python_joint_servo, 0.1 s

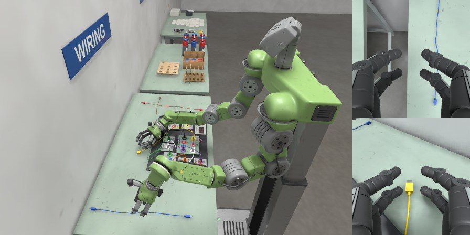R joints 22 15 29 30 88 -70 16, 689 -225 862, 67 60 -43, 66 -75 0, 30, tips 18 -23 147, 18 23 146, -18 23 147, -18 -23 147. L joints 20 -16 84 51 48 -119 113, 570 335 1042, 41 0 -91, 0 -100 0, 30, tips 18 23 147, 18 -23 147, -18 -23 147, -18 23 146. Torso joints 759. Base. Camera 372 921 1925, 7 -80 -59, -100 -8 0
right.servo_j([0.385, 0.268, 0.506, 0.529, 1.542, -1.229, 0.276])
right.gripper.move(0.030)
right.move_thumb(0.018, -0.023, 0.147)
right.move_index(0.018, 0.023, 0.146)
right.move_middle(-0.018, 0.023, 0.147)
right.move_ring(-0.018, -0.023, 0.147)
left.servo_j([0.342, -0.271, 1.467, 0.885, 0.838, -2.072, 1.968])
left.gripper.move(0.030)
left.move_thumb(0.018, 0.023, 0.147)
left.move_index(0.018, -0.023, 0.147)
left.move_middle(-0.018, -0.023, 0.147)
left.move_ring(-0.018, 0.023, 0.146)
torso.move(0.759)
base.move(0.000, 0.000, 0.000)

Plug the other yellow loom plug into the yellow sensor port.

right.servo_j([0.375, 0.276, 0.487, 0.520, 1.534, -1.202, 0.264])
right.gripper.move(0.024)
right.move_thumb(0.018, -0.018, 0.147)
right.move_index(0.018, 0.018, 0.146)
right.move_middle(-0.018, 0.018, 0.147)
right.move_ring(-0.018, -0.018, 0.147)
